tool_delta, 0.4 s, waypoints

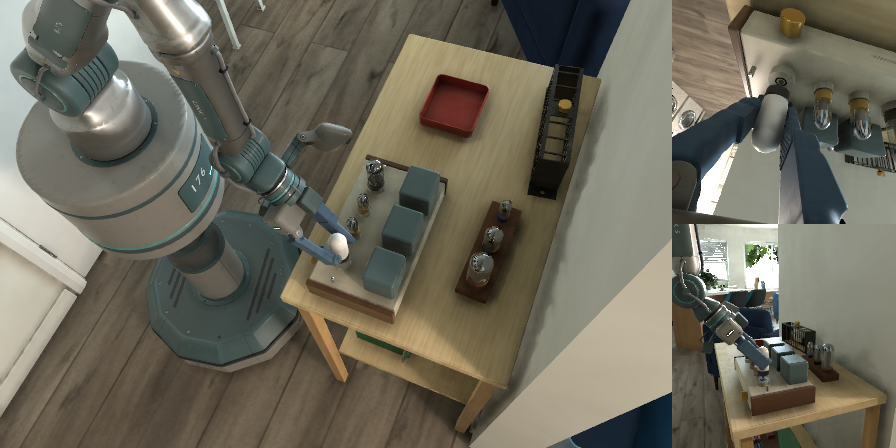R -90 918 427, 59 75 -31, 46 1 89, 30. Camera 1038, -10 89 45, 99 11 0

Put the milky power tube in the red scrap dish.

R488500486500500500470
